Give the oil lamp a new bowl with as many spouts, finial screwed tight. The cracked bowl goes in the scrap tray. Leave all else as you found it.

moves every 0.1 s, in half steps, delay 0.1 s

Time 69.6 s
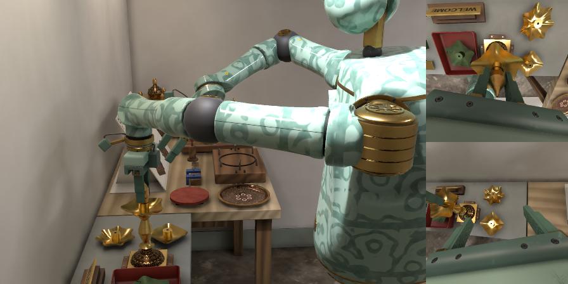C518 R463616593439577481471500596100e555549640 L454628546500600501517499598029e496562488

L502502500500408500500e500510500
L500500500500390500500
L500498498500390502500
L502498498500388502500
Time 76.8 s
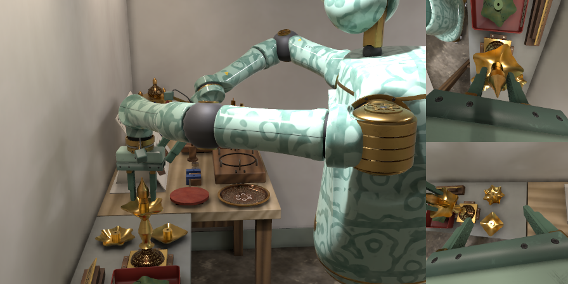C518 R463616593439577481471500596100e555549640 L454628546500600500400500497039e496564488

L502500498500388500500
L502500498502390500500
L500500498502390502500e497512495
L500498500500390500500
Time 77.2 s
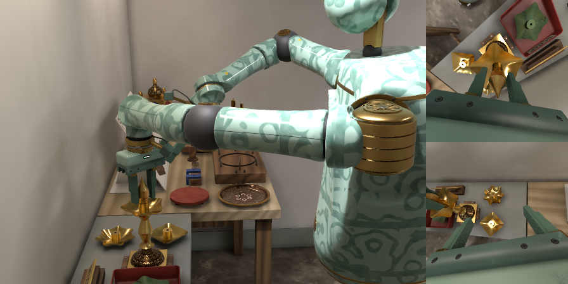C518 R463616594439577481471500596100e555549640 L454628546500600500433500425039e496565487

L502498500500388500500
L502498500500388502500
L502500500502390502500
L500500498502390500500
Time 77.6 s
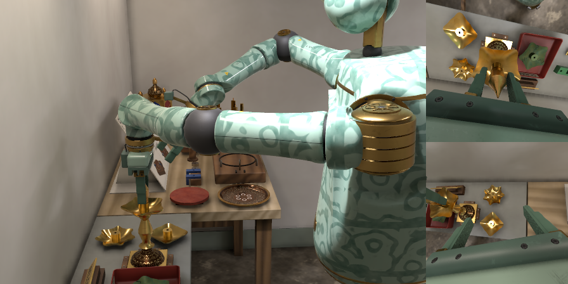C518 R463616594439577481471500596100e555549640 L454628546500600500509500400039e496567488

L500500498502390500500
L500498500500390500500
L502498500500390500500
L502498500502390500500
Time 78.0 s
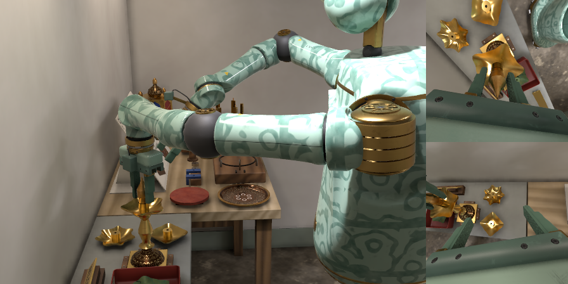C518 R463616593439577481471500596100e555549640 L454628546500600500580500439039e496568487

L500500498502390500500
L500500498500388500500
L502498500500388500500e504514503
L502498500500390500500
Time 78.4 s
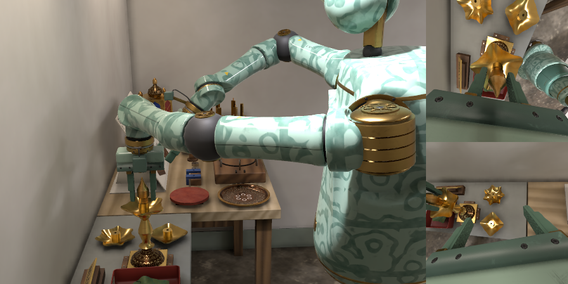C518 R463616593439577481471500596100e555549640 L454628546500600500599500517039e496569487

L502500500500398500500
L500500500500428502500
L502498500502470502461
L502498498500532500500
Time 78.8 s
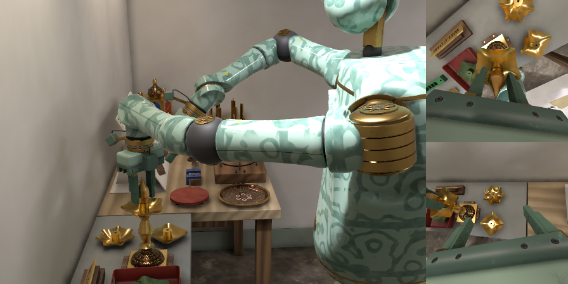C518 R463616593439577481471500596100e555549640 L454628546500600500564500577039e496572488

L502500498500584498500
L502500500498608500500
L502500500498614500500
L502500500498612500500
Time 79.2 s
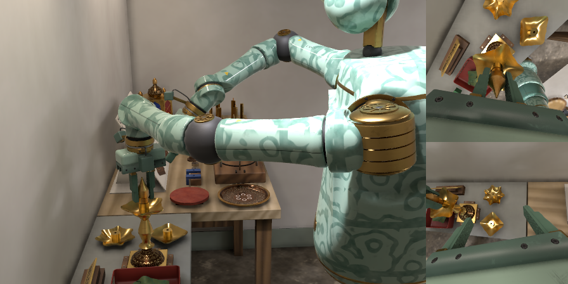C518 R463616593439577481471500596100e554549640 L454628546500600500592500540029e496571487

L502500498498612500500
L500500498498612500500
L500500498498612500500
L500500498498612500500
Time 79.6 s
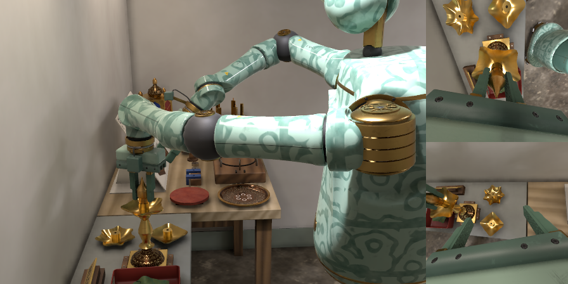C518 R463616593439577481471500596100e554549640 L454628546500600501591500459029e495569487

L500500500498614500500
L500500500498614500500
L500500500498612502500
L500500500498612502500
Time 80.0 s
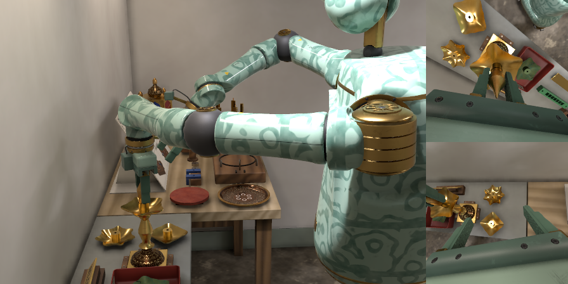C518 R464616593439577481471500596100e555549640 L454628546500600501530501405029e495567487

L500500500498612502500
L500500500498612502500
L500500500498612502500
L500500502498612502500
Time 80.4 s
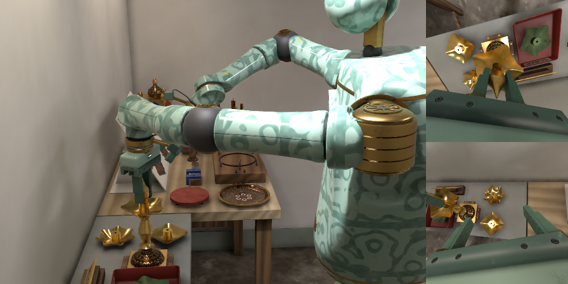C518 R463616593439577481471500596100e554549640 L454628546501600501450501413029e495565487

L500500502498612502500
L500500502498612502500e503502505
L500500502498612502500
L500500502498612502500
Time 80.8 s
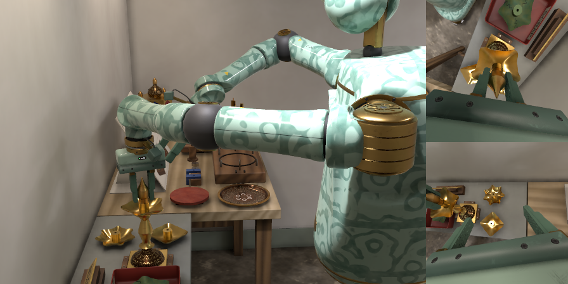C518 R463616593439577481471500596100e554549640 L454628546501600501402501479029e495565487

L500500502498612502500
L502500502498612502500
L502500502500614502500
L502500502500614500500
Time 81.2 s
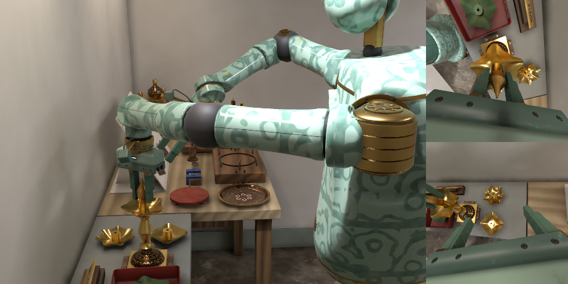C518 R463616593439577481471500596100e555549640 L454628546500600500418500558029e496564488

L502502502500612500500
L502502500498612500500
L502502500498604500500
L502502500498566500500
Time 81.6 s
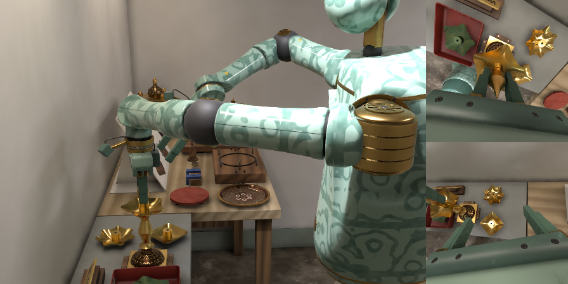C518 R463616593439577481471500596100e555549640 L454628546500600500488500599029e496563488

L502500500498524500500
hold
hold
L502500500500454500510
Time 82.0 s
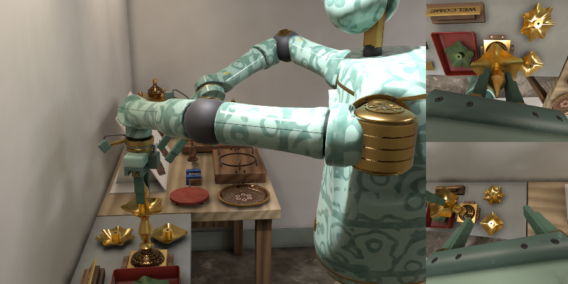C518 R463616593439577481471500596100e554549640 L454628546500600501518499598029e496562488

L502500500500408500500
L502500498500390500500
L502500498500390500500
L500500498500390500500
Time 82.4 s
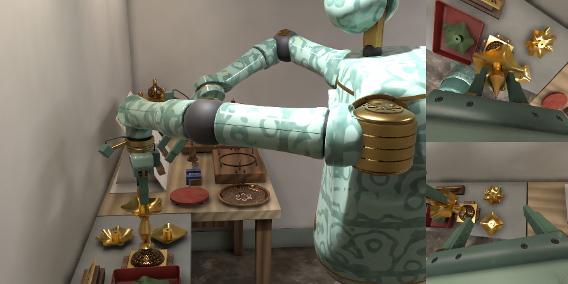C518 R463616594439577481471500596100e555549640 L454629546500600500465500594039e496563488

L500498500500388502500
L502498500500388502500e501510496
L502500500502390500500
L500500498502390500500
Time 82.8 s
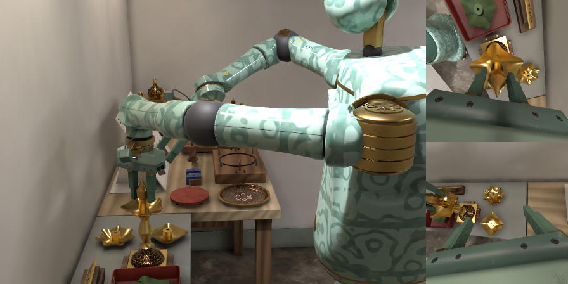C518 R463616594439577481471500596100e555549640 L454629546500600500408500538039e496564488

L500500498500390500500
L502498500500390502500
L502498500502390502500
L500498500502390502500
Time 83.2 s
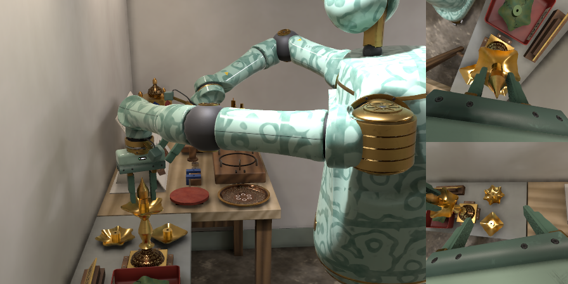C518 R463616593439577481471500596100e554549640 L454629546500600500409500459039e496565488

L500500498502390500500
L502498500502390500500
L500498500500390500500
L500500500500390500500
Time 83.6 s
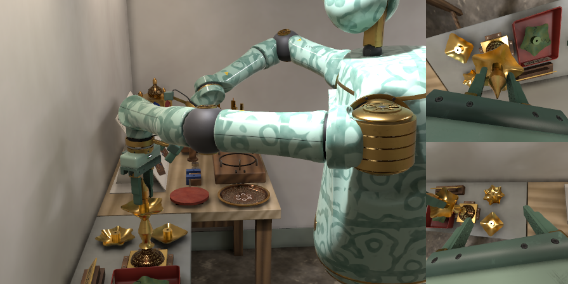C518 R463616593439577481471500596100e554549640 L454629546500600500468500405039e496566487

L500500500500390500500
L502500498502390500500
L502498498502396502500
L502498498500428500500
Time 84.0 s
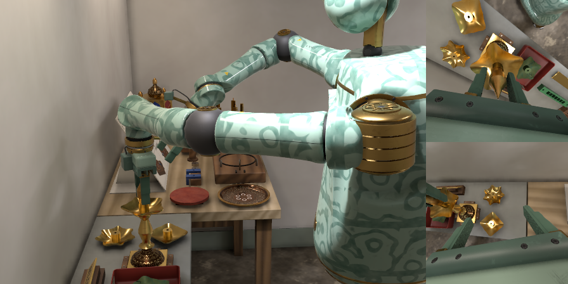C518 R463616594439577481471500596100e554549640 L454629546500600500547500412039e496567487

L500498500500470500461
L500500500500532500500
L500500500500584500500
L500500500498608500500
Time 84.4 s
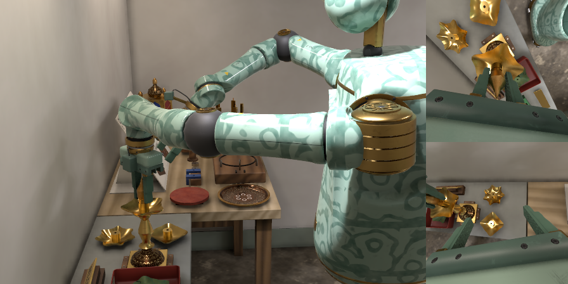C518 R463616593439577481471500596100e554549640 L454629546500600500565500424029e496567487

L500500500498612500500e502500502
L500500500498614500500
L500500500498612500500
L500500500498612500500
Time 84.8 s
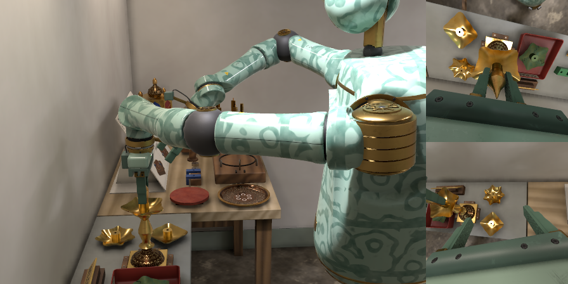C518 R463616593439577481471500596100e554549640 L454629546500600501490501401029e496567487

L500500500498612500500
L500500500498614500500
L500500500496614501500
L500500500498612502500
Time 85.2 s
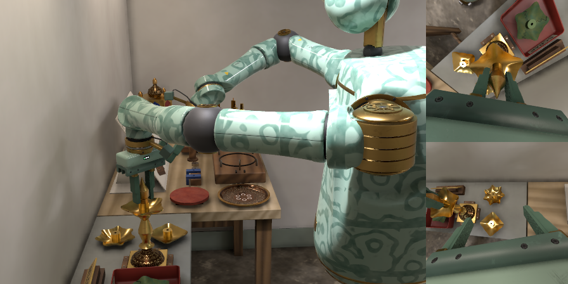C518 R463616593439577481471500596100e554549640 L454629546500600501420501441029e495565487

L500500500498612502500
L500500500498612502500
L500500500498612502500
L502500500498612502500
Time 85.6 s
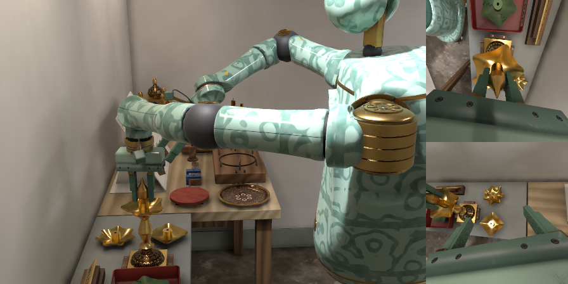C518 R463616593439577481471500596100e554549640 L454629546501600501402500520029e496564487

L502500500498614502500
L502500500498614500500
L502500500498616500500
L500500500500616500500
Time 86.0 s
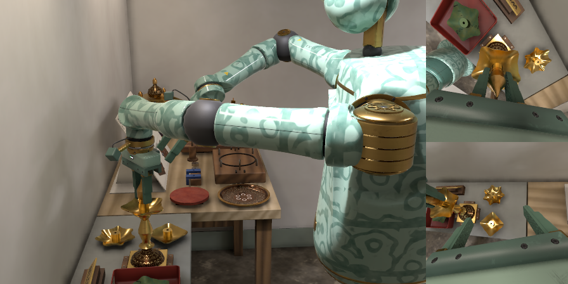C518 R463616593439577481471500596100e554549640 L454629546500600500447500585029e496563488

L500500500500608500500
L500500500500570500500
hold
L502500500500508500500
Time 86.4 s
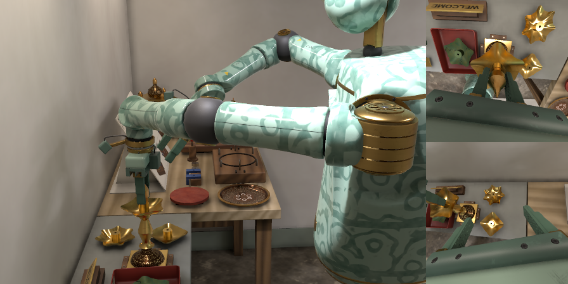C518 R463616593439577481471500596100e554549640 L454629546500600500514500599029e496562488

hold
hold
L502498500498504500521
L502492500498504500523
L502478500
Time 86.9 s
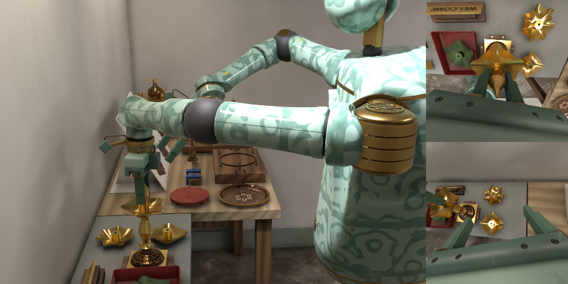C518 R463616593439577481471500596100e554549640 L454629546500600500516500599029e496562488

L500462498500502500506
L501440496
L503426496502498500507
L512428490505490507500e483458453
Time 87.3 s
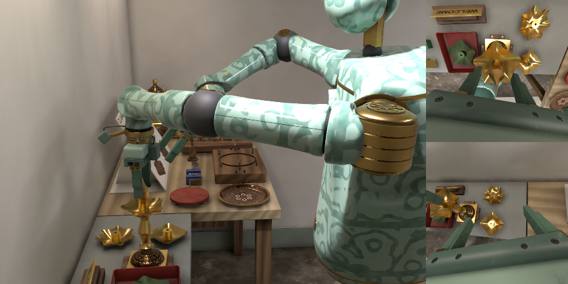C518 R463616594439577481471500596100e555549640 L454621546500600500517500598058e496557487

L524442480510482512507
L529462472516478515500
L531478473518476515506
L535484473520474515500
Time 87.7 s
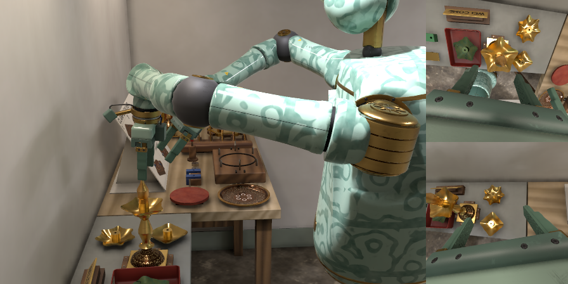C518 R463616593439577481471500596100e555549640 L458609543492599506507494600072e491549473

L535486473520474513506
L535486473520476513500
L535486473522476514507
L533484473522476512500
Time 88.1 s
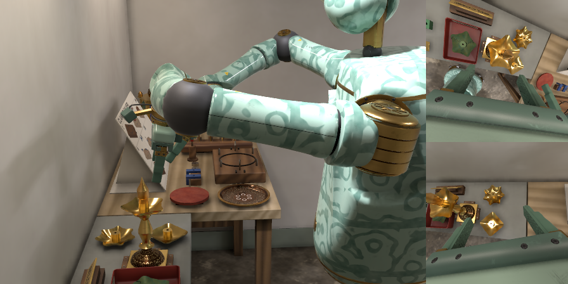C518 R463616593439577481471500596100e555549640 L465605537477596518489479597084e489548456

L535486473523476510506
L535486473525476510500
L532484475525478510503
L526486480519484507500
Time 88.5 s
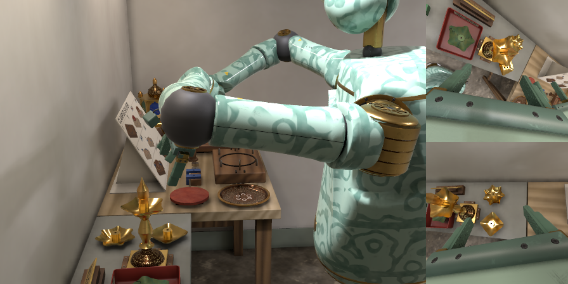C518 R463616593439577481471500596100e555549640 L472602531465589529475461589097e490548443

L519492485513488504500
L511496494
L504498499502498500500
hold
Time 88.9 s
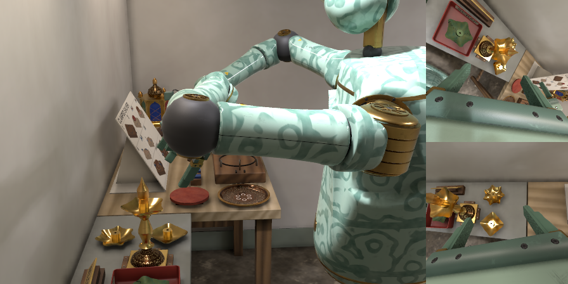C518 R463616593439577481471500596100e555549640 L476600528458584535469451581100e490550438

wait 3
L500500498
hold
hold
L500500500
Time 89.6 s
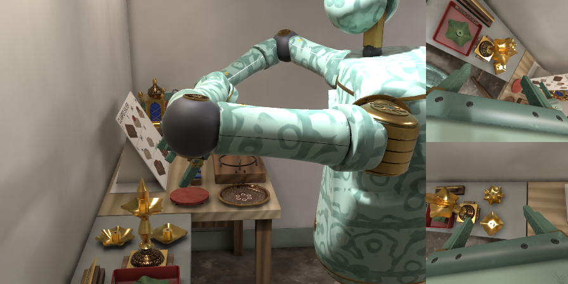C518 R463616593439577481471500596100e555549640 L476600528458584535469451581100e490550437

hold
hold
hold
hold
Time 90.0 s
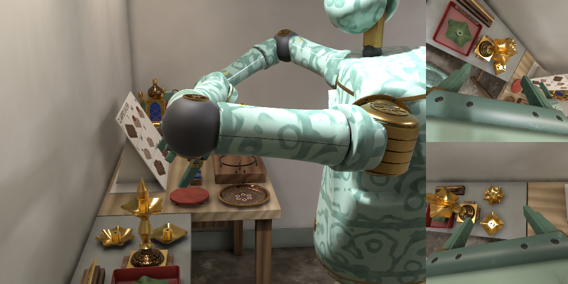C518 R463616593439577481471500596100e555549640 L476600528458584535469451581100e490550437

hold
hold
hold
hold
